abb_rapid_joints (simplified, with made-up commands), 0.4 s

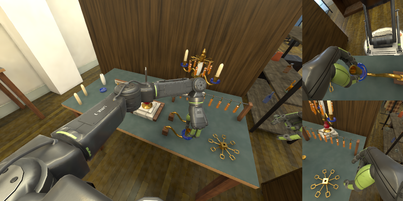R joints 61 72 -52 101 90 -55 34, 519 -303 201, 0 50 -87, 100 0 0, 34, tips 15 13 124, 16 80 126, 6 43 74, -10 40 66, -21 39 59. L joints 81 7 -86 58 115 -94 -95, 460 -7 89, -1 7 -100, 84 55 3, 23, tips 15 -26 125, 25 -64 126, 6 -64 125, -10 -43 56, -22 -41 51. Torso joints 346. Base. Head 24 42. Camera 100 31 572, 68 30 -67, 41 -91 0
T_ROB_R: MoveAbsJ [60.9,72.3,-52.4,101.2,90.2,-55.2,34.3], v10, fine, tool0;
T_ROB_R: g_MoveTo 34.1;
T_ROB_R: Set_thumb [15.3,12.7,124.4];
T_ROB_R: Set_index [15.6,80.3,125.7];
T_ROB_R: Set_middle [6.2,43.2,74.2];
T_ROB_R: Set_ring [-10.3,40.5,66.0];
T_ROB_R: Set_little [-21.5,39.3,59.4];
T_ROB_L: MoveAbsJ [80.8,7.1,-86.3,57.7,115.5,-94.2,-94.6], v10, fine, tool0;
T_ROB_L: g_MoveTo 23.2;
T_ROB_L: Set_thumb [15.1,-25.9,124.7];
T_ROB_L: Set_index [24.6,-64.1,126.0];
T_ROB_L: Set_middle [6.0,-64.1,125.4];
T_ROB_L: Set_ring [-9.9,-42.7,55.7];
T_ROB_L: Set_little [-21.7,-41.3,50.9];
Set_torso [346.4];
Set_base [0.0,0.0,0.0];
Set_head [23.9,41.9];

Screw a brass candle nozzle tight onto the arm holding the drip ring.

T_ROB_R: MoveAbsJ [61.0,72.3,-52.4,101.3,90.2,-55.3,34.4], v10, fine, tool0;
T_ROB_R: g_MoveTo 33.9;
T_ROB_R: Set_thumb [15.4,12.8,124.5];
T_ROB_R: Set_middle [6.2,43.3,74.3];
T_ROB_R: Set_ring [-10.3,40.6,65.5];
T_ROB_R: Set_little [-21.2,39.3,59.2];
T_ROB_L: MoveAbsJ [80.8,20.2,-87.3,78.3,111.1,-70.5,-60.2], v300, fine, tool0;
T_ROB_L: g_MoveTo 34.1;
T_ROB_L: Set_thumb [15.0,-22.0,124.6];
T_ROB_L: Set_index [24.1,-71.5,125.9];
T_ROB_L: Set_middle [6.0,-70.5,125.4];
T_ROB_L: Set_ring [-9.9,-41.1,61.3];
T_ROB_L: Set_little [-21.7,-40.3,53.9];
Set_base [0.0,0.1,0.0];
